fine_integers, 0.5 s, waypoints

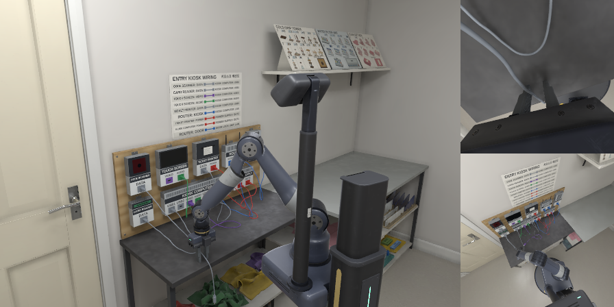R 327 356 12, 0 1 -100, 18 -98 -1, 26. Base. Camera -827 844 820, 85 -46 -27, -48 -88 0
32746,35648,1212,-31228,-2781,-71,2570,0,0,0

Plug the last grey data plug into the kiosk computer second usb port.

32783,35619,1147,-31221,-2777,-77,0,13,7,-4
